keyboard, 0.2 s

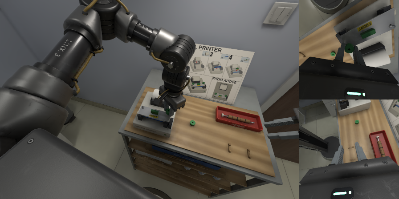R 417 406 217, -67 71 22, 31 0 95, 36. L 87 473 348, 0 100 0, -52 0 85, 26. Base. Camera 606, 0 75 66, 100 0 0

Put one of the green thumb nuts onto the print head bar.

L> x12
